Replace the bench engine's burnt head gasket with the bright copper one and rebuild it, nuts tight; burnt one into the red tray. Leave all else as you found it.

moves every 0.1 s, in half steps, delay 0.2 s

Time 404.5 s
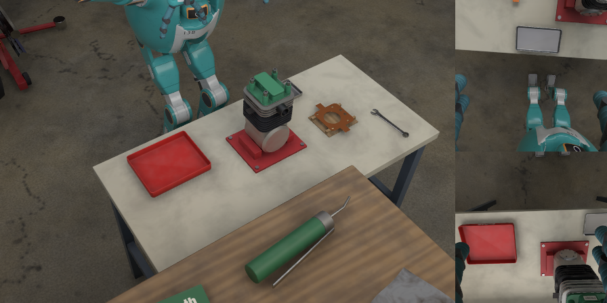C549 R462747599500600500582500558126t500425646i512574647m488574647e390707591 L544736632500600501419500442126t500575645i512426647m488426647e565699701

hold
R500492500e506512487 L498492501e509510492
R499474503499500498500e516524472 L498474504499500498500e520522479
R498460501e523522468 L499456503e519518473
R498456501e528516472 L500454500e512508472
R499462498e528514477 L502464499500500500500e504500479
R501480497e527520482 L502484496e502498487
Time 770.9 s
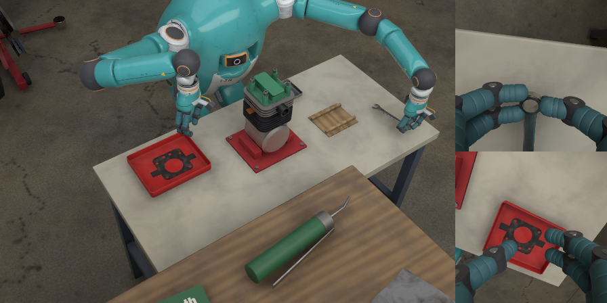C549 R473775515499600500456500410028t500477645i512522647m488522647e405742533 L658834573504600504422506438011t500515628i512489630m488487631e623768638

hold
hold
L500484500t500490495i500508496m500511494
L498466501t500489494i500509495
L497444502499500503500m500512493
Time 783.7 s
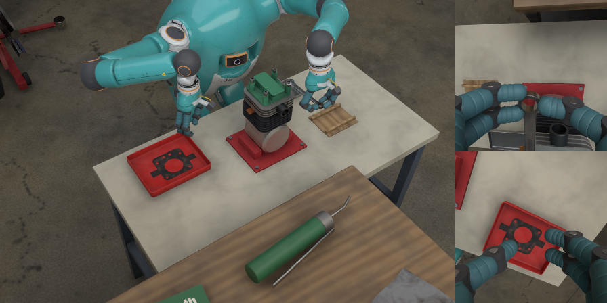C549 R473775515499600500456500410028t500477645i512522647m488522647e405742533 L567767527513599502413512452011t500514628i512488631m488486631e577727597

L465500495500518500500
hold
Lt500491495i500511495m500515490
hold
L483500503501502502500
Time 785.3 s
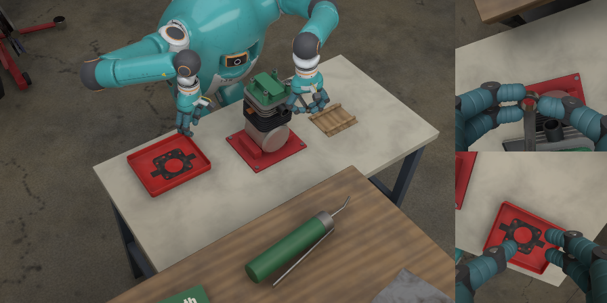C549 R473775514499600500456500410028t500477645i512522647m488522647e405742533 L558768523512599498404512476011t500514629i512487631m488486631e570728594

L471500503501510502500
hold
hold
L482500505
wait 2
L490500506501496502500
L498500508501490502500
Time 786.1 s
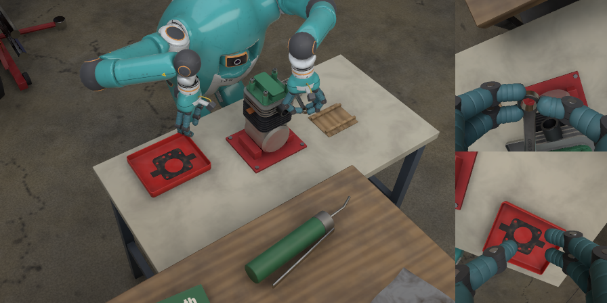C549 R473775514499600500456500410028t500477645i512522647m488522647e405742533 L556768523513599497402512482011t500514629i512487631m488486631e569728594

L503500510501488502500
L506500510503488501500
L508500502503490501500
L507498492
L510498481
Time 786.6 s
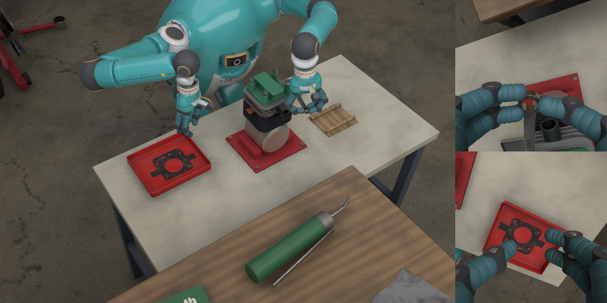C549 R473775514499600500456500410028t500477645i512522647m488522647e405742533 L557768523512599499404511474011t500515629i512488631m488487630e569728594

L512500477
L510502485
hold
hold
hold
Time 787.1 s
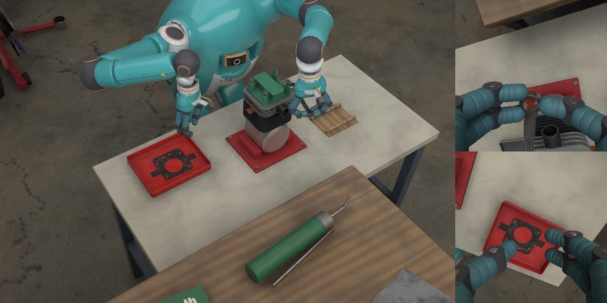C549 R473775514499600500456500410028t500477645i512522647m488522647e405742533 L560768520512599500405511472011t500515629i512489631m488487630e563730591

hold
L497498502
L493498504
L494498506
L497498506
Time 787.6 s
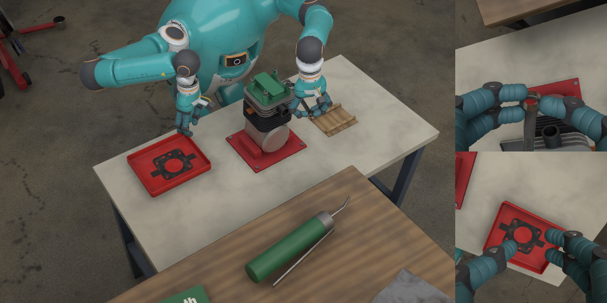C549 R473775515499600500456500410028t500477645i512522647m488522647e405742533 L559768520512599499405511472011t500515629i512489631m488487630e564729592

L497500506
L495500507
L495500507
L495500507
L495500507
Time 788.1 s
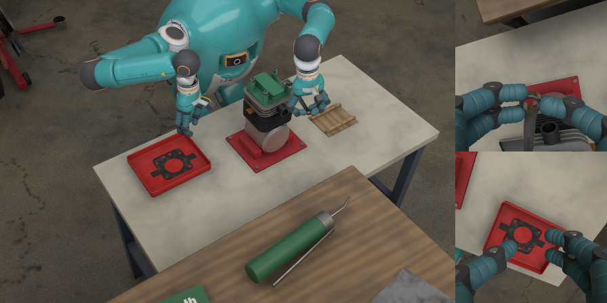C549 R473775515499600500456500410028t500477645i512522647m488522647e405742533 L558768521512599499405512472011t500515629i512489631m488487630e566729592

L500498500
Lt500489494m500513492
hold
hold
hold
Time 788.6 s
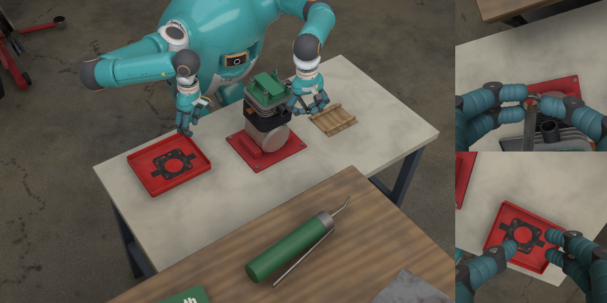C549 R473775515499600500456500410028t500477645i512522647m488522647e405742533 L558767522512599499405512472011t500515629i512489631m488487630e567729593

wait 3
L500496500
L500494500
L499494503
L498496504
L496498505
L496500505
L500500500
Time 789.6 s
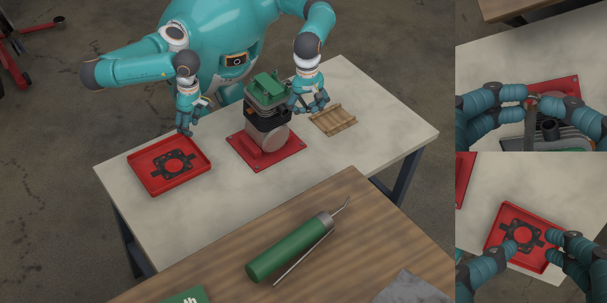C549 R473775514499600500456500410028t500477645i512522647m488522647e405742533 L558766522512599499405511472011t500516629i512489631m488487630e567728593

hold
hold
hold
hold
hold
Lt500488493m500512493
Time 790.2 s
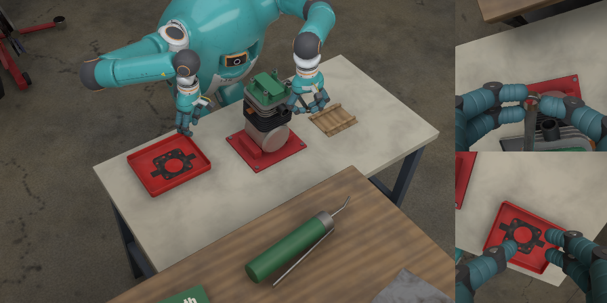C549 R473775515499600500456500410028t500477645i512522647m488522647e405742533 L558766522512599499405511472011t500516629i512489631m488487631e567728593

L503502501502498503500
L505502501505496504500
L505502501505496504500
L504498502
L502496503501498502500
L499496505
L497498506
